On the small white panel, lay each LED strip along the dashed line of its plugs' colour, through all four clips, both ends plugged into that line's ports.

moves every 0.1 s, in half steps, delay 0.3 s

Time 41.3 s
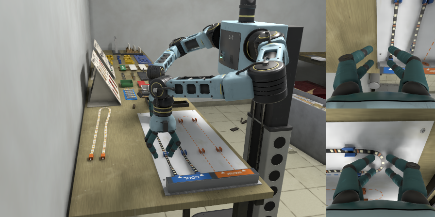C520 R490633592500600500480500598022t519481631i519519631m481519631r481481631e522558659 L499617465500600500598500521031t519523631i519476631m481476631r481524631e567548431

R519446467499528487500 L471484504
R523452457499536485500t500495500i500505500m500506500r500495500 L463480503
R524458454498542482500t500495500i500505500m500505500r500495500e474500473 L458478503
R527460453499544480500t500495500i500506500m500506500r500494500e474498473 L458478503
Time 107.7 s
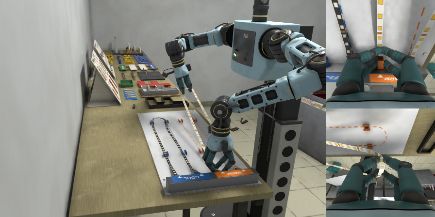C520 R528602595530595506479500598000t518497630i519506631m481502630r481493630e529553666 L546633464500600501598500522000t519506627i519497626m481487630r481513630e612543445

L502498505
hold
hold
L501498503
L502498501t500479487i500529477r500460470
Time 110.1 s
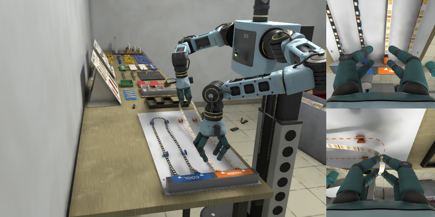C520 R527619598514599503479500598000t518497630i519506631m481502630r481493630e535557671 L539621469500600499598500521032t519524631i519476631m481476631r481524631e608544445

R503538503498500510500
R501534503
R501530503i500458464m500462466r500539467
Rt500519488i500468477m500472478r500530479
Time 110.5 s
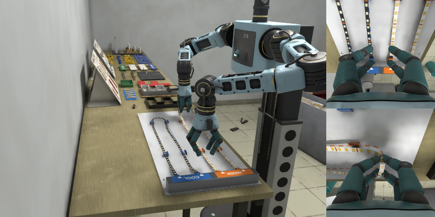C520 R527629599503600500479500598000t518497630i519506631m481502630r481493630e538560673 L535618471500600499598500521032t519524631i519476631m481476631r481524631e604544445

R501510503t500500497i500491493m500495494r500508494
Rt500486501i500511500m500514501r500490501
R502500501t500484501i500513500m500516501r500487501
Ri500513502
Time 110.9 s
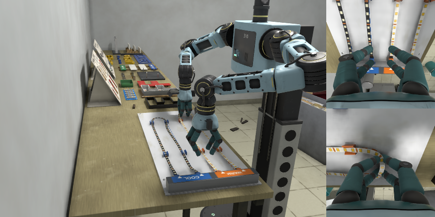C520 R527634599501600500479500598000t518497630i519506631m481502630r481493630e538562672 L534618471500600500598500521032t519524631i519476631m481476631r481524631e604544445

Rt500494501r500493501
Rt500499500
hold
hold
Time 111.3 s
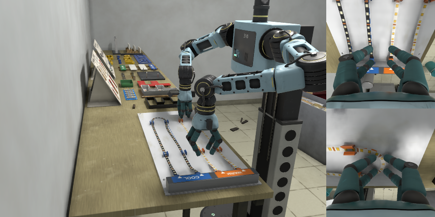C520 R527635599500600500479500598018t518482631i519516630m481516631r481483631e538562672 L534618471500600499598500521032t519524631i519476631m481476631r481524631e604544445

R502482501
R503466499500502500500t500496500i500505500m500504500r500495500 Lt500504500i500496500m500496500r500504500
R506448490499508497500 L493494502
R512440481498518493500t500494500i500506500m500506500r500494500 L484490502t500505500i500495500m500495500r500505500
R517442468499528487500t500491500i500509500m500509500r500491500 L471484504t500507500i500492500m500492500r500508500
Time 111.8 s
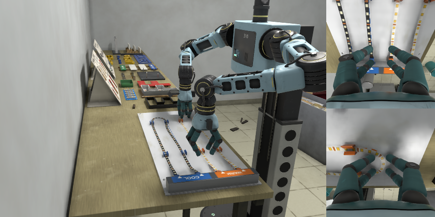C520 R527634599500600500479500598022t518481631i519519631m481519631r481481631e538562673 L534618471500600500598500521032t519524631i519476631m481476631r481524631e604544445

R520446460498536482500t500494500i500506500m500506500r500494500 L462480504t500505500i500495500m500495500r500505500
R522452455499542480500t500488500i500513500m500513500r500487500 L457478505t500511500i500489500m500488500r500512500
R523454451499544480500t500495500i500506500m500506500r500494500e473500464 L455478504t500505500i500495500m500495500r500505500
R523454451499544480500t500485500i500515500m500516500r500485500 L455476504t500513500i500486500m500486500r500514500
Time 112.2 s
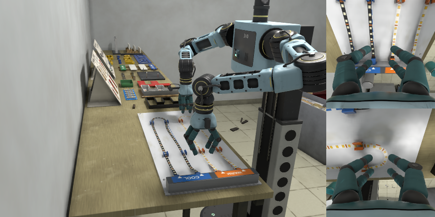C520 R528625596503600499487501599035t518474631i519525631m481525631r481475631e537560672 L532617472500600500598500521042t519530631i519471631m481471631r481529631e602545446

R523454453499544480500t500495500i500505500m500506500r500495500 L455476504t500505500i500494500m500494500r500506500
R524458456497542480500t500485500i500515500m500515500r500485500 L457476505t500513500i500486500m500486500r500514500
R522460459498540482500t500496500i500506500m500505500r500494500 L462478504t500505500i500494500m500494500r500506500
R519468467497532486500t500488500i500513500m500513500r500487500 L468482505t500510500i500489500m500489500r500511500
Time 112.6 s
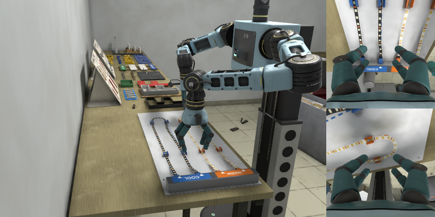C520 R532618588513599497511502599056t518464631i519536632m481536631r481464631e533560666 L525613472501600500598499521061t519539632i519462631m481462631r481538631e596546447

R514476475498524489500 L477486504
R510486487498514493500 Lt500505499
hold
R503496499
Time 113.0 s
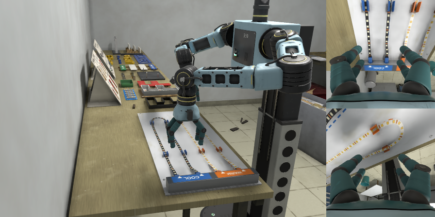C520 R535611581522597492533501594079t518452631i519547632m481547631r481453631e530561662 L518610472501600500598499521083t519550632i519451632m481451631r481549632e590546448

hold
hold
hold
R503504503501506503500t500503500i500497500m500496500r500504500
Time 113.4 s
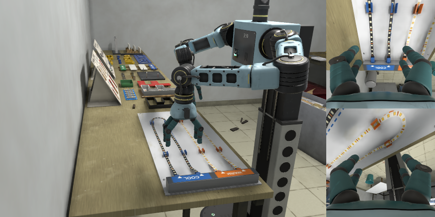C520 R536609579524597490539500592092t518446631i519554632m481554631r481446631e530561661 L516609473500600500598500521093t519555631i519446632m481446631r481554632e589547449

R504508506503514503500t500511501i500485501m500484501r500516501
R505514508505526504500t500505500i500497500m500496500r500504500
R505520510508536507500t500504499i500498499m500497499r500503499
R506524511510542508500t500503499i500500499m500498499r500502499
R508526512510546508500t500504500i500492499m500492499r500508499
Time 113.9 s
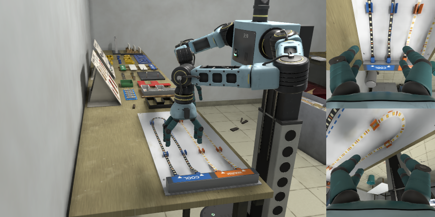C520 R536610579523597490543500590079t518452632i519547632m481547632r481453632e530561661 L516609473500600500598500521093t519555631i519446632m481446631r481555632e589547449

R508528514510548508500t500506500i500491499m500495500r500505500
R508528514512550509500t500511500i500492500m500491500r500510500
R508528514511550511500t500506500i500495500m500495500r500505500
R508528514511550511500t500509500i500490500m500490500r500510500
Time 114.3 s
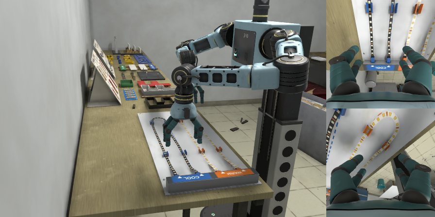C520 R537614581516598490563497578072t518456631i519544631m481543631r481458631e531563663 L516609473500600500598500521093t519555631i519446632m481446631r481555632e589547449

R508530514511548511500i500489499m500490499r500509499
R506528513512548509500t500515497i500477495m500477495r500523495
R506528511512548509500t500505500i500495500m500495500r500505500
R508530512510548508500t500504501i500497501m500497501r500503501
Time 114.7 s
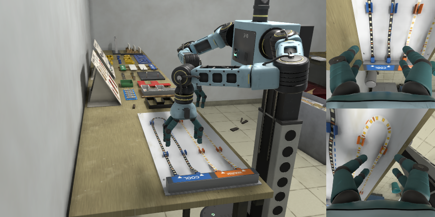C520 R538619583509599493582497557053t518466631i519535631m481535631r481466631e533565664 L516609473500600500598500521093t519555631i519446632m481446631r481555632e589547449

R506536511510544508500t500502501i500499502m500499502r500501502
R506542511508536507500t500504500r500503501
R503546508t500502500i500498500m500498500r500502500
R505546504t500510497i500485495m500485495r500515495
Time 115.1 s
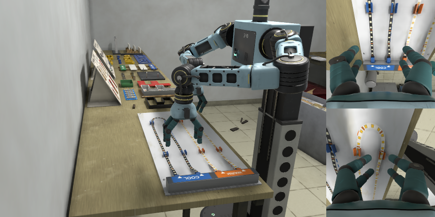C520 R538624585503600497594498533035t518473631i519525631m481525631r481476630e535568663 L516609473500600500598500521093t519555631i519446632m481446631r481555632e589547449

R501534503499504502500t500502500i500499500m500499500r500501500
Rt500507498i500488497m500488497r500512497
Rt500497501i500506502m500506502r500494502
Rt500502502i500499502m500499502r500501502
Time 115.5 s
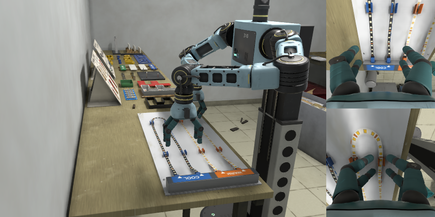C520 R538631586500600500598500521020t518481630i519517629m481517629r481484629e536571662 L516609473500600500598500521093t519555631i519446632m481446631r481555632e589547449

Rt500501502i500499502m500499502r500500502
Rt500503501i500497501m500497501
Rt500506500i500495500m500495500r500505500
Rt500506500i500495500m500500499r500505500
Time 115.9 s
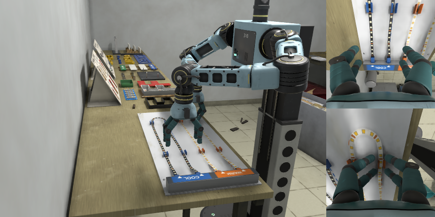C520 R538633586500600500598500521019t518481631i519516631m481516631r481484631e537572662 L516609473500600500598500521093t519555631i519446632m481446631r481555632e589547449

Rt500506500i500495500m500501500r500505500
Rt500506500i500495500m500501500r500505500
Rt500506500i500495500r500505500
Rt500506500i500495500r500505500
